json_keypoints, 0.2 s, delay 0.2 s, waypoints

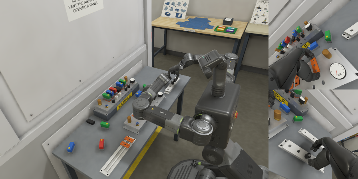R 431 -379 72, 0 0 -100, 100 0 0, 31, tips 15 24 124, 24 70 125, 7 70 125, -10 40 66, -21 39 60. L 492 -98 56, -1 0 -100, -100 -2 1, 53, tips 15 -12 125, 24 -80 126, 7 -81 125, -11 -43 56, -22 -42 51. Base. Camera -56 893 970, 46 -66 -60, -84 -53 -6
{"right": {"points": [430.9, -378.7, 191.6, 405.6, -378.9, 71.5, 457.0, -378.7, 71.7], "thumb": [14.8, 23.7, 124.3], "index": [23.7, 69.9, 125.4], "middle": [6.6, 70.3, 125.0], "ring": [-10.0, 40.4, 66.3], "little": [-21.0, 39.3, 59.6]}, "left": {"points": [493.2, -97.3, 175.8, 455.8, -98.6, 56.1, 529.1, -96.9, 55.6], "thumb": [15.1, -12.3, 124.5], "index": [23.5, -80.4, 125.6], "middle": [6.6, -80.9, 125.0], "ring": [-10.6, -42.6, 56.0], "little": [-22.1, -41.7, 51.0]}, "base": [0.0, 0.0, 0.000]}

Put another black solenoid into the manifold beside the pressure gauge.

{"right": {"points": [430.8, -379.9, 163.6, 411.4, -380.1, 43.6, 451.2, -379.9, 43.7], "thumb": [14.8, 28.1, 124.3], "index": [23.7, 65.4, 125.4], "middle": [6.6, 67.0, 125.0], "ring": [-10.0, 39.7, 65.6], "little": [-20.9, 38.6, 59.1]}, "left": {"points": [492.6, -98.4, 164.6, 462.8, -98.7, 44.6, 522.1, -97.4, 44.6], "thumb": [16.0, -25.7, 123.3], "index": [22.9, -73.6, 125.1], "middle": [6.3, -74.3, 123.8], "ring": [-9.8, -42.0, 56.5], "little": [-21.7, -41.8, 51.1]}, "base": [0.1, 0.0, 0.000]}
